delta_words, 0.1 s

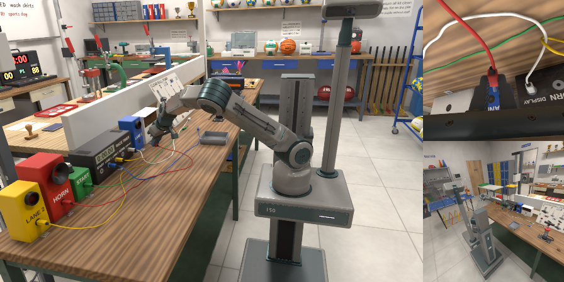R -291 539 1275, -43 83 35, -62 1 -78, 13. Base. Camera 618, -1 39 92, 100 4 0

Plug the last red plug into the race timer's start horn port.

R left 35 down 3 near 52 ccw 12 close 13 B500500500
